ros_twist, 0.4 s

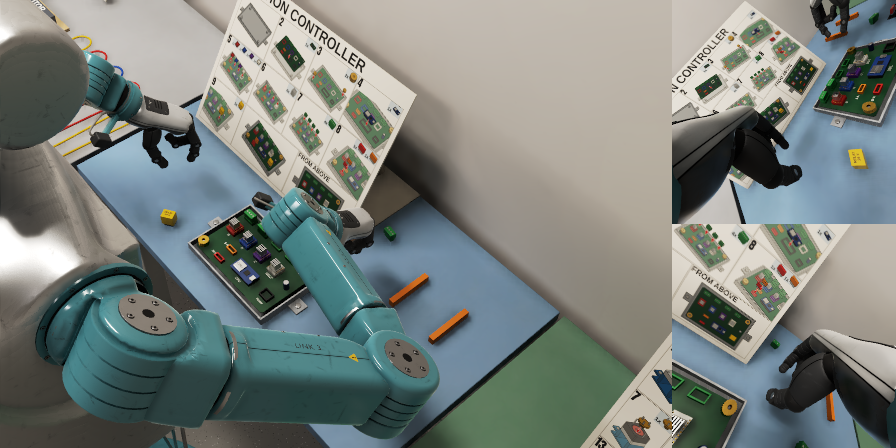R 474 -75 869, 3 7 -100, 99 -10 2, 18, tips 15 24 124, 15 70 126, 6 43 74. L 383 257 881, 2 -1 -100, -92 40 -2, 18, tips 15 -23 124, 15 -70 125, 6 -43 74. Base. Camera -57 -648 1917, 42 47 -78, 76 -65 1

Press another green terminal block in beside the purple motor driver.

right_twist: {linear: {x: 0.223, y: 0.029, z: -0.033}, angular: {x: 0.13, y: -0.04, z: -0.13}}
right_gripper: {position: 0.017}
right_thumb: {thumb_x: 0.000, thumb_y: 0.000, thumb_z: 0.000}
right_index: {index_x: 0.000, index_y: 0.000, index_z: 0.000}
right_middle: {middle_x: 0.000, middle_y: 0.000, middle_z: 0.000}
left_twist: {linear: {x: 0.000, y: 0.000, z: 0.000}, angular: {x: 0.00, y: 0.00, z: 0.00}}
left_gripper: {position: 0.018}
left_thumb: {thumb_x: 0.000, thumb_y: 0.000, thumb_z: 0.000}
left_index: {index_x: 0.000, index_y: 0.000, index_z: 0.000}
left_middle: {middle_x: 0.000, middle_y: 0.000, middle_z: 0.000}
cmd_vel: {linear: {x: 0.000, y: 0.000}, angular: {z: 0.000}}
